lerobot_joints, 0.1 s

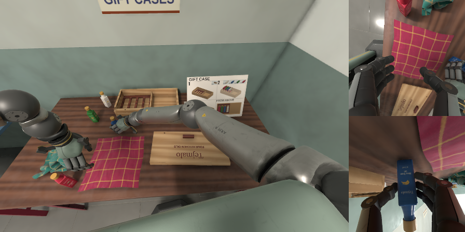R joints 73 -11 -122 44 -8 1 9, 676 247 865, 42 65 -64, -83 55 1, 32, tips 0 -25 144, 23 24 146, 0 24 146, -23 24 146. L joints 123 58 -131 128 -70 6 -25, 410 302 1015, -1 0 -100, 100 -1 -1, 56, tips 0 38 145, 23 -36 146, 0 -36 146, -23 -36 146. Torso joints 811. Base. Head -12 50. Camera 131 -13 1533, 63 -14 -77, -21 -98 0
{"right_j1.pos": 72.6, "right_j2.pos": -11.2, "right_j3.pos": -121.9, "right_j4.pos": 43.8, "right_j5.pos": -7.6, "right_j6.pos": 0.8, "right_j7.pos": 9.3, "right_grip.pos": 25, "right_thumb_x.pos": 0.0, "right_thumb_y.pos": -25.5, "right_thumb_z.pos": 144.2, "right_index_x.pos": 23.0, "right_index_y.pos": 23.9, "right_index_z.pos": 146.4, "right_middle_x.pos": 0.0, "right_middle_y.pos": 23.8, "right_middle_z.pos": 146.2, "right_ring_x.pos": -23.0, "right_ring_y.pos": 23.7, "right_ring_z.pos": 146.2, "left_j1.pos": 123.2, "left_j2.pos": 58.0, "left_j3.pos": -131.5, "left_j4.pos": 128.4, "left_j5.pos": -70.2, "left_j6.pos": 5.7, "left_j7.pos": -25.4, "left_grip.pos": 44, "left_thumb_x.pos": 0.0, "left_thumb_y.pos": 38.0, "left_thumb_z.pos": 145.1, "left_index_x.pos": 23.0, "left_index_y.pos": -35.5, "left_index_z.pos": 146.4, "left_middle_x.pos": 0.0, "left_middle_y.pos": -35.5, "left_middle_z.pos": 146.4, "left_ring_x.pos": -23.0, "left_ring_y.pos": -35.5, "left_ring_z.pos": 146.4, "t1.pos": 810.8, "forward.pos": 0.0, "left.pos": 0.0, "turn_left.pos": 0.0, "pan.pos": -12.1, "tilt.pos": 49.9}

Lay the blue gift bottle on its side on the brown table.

{"right_j1.pos": 73.2, "right_j2.pos": -10.8, "right_j3.pos": -120.1, "right_j4.pos": 44.9, "right_j5.pos": -9.9, "right_j6.pos": 0.2, "right_j7.pos": 11.7, "right_grip.pos": 13, "right_thumb_x.pos": 0.0, "right_thumb_y.pos": -8.3, "right_thumb_z.pos": 138.9, "right_index_x.pos": 23.0, "right_index_y.pos": 14.4, "right_index_z.pos": 143.9, "right_middle_x.pos": 0.0, "right_middle_y.pos": 14.4, "right_middle_z.pos": 143.8, "right_ring_x.pos": -23.0, "right_ring_y.pos": 14.5, "right_ring_z.pos": 144.0, "left_j1.pos": 123.2, "left_j2.pos": 58.0, "left_j3.pos": -131.5, "left_j4.pos": 128.4, "left_j5.pos": -70.2, "left_j6.pos": 5.7, "left_j7.pos": -25.4, "left_grip.pos": 44, "left_thumb_x.pos": 0.0, "left_thumb_y.pos": 38.0, "left_thumb_z.pos": 145.2, "left_index_x.pos": 23.0, "left_index_y.pos": -35.9, "left_index_z.pos": 146.5, "left_middle_x.pos": 0.0, "left_middle_y.pos": -35.9, "left_middle_z.pos": 146.5, "left_ring_x.pos": -23.0, "left_ring_y.pos": -35.9, "left_ring_z.pos": 146.5, "t1.pos": 810.9, "forward.pos": 0.0, "left.pos": 0.0, "turn_left.pos": 0.0, "pan.pos": -12.0, "tilt.pos": 49.9}
